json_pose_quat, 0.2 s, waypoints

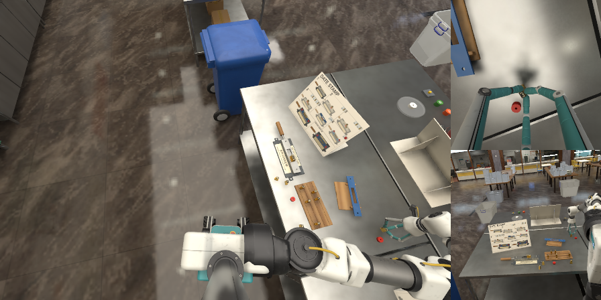R 134 -844 887, -1 0 -100, -64 -77 1, 7, tips 0 -13 199, 1 1 198, -12 8 200. Base. Camera 33 -13 1997, 42 3 -91, 4 -100 -1
{"arm": {"position": [0.134, -0.844, 0.887], "rotation": [0.003, 0.940, -0.341, -0.002], "gripper": 0.007, "thumb": [0.000, -0.013, 0.199], "index": [0.001, 0.001, 0.198], "middle": [-0.012, 0.008, 0.200]}, "base": [0.000, 0.000, 0.000]}

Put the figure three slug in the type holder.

{"arm": {"position": [0.136, -0.842, 0.904], "rotation": [0.002, 0.941, -0.339, -0.002], "gripper": 0.000, "thumb": [0.000, -0.008, 0.198], "index": [-0.001, -0.001, 0.197], "middle": [-0.006, 0.002, 0.197]}}
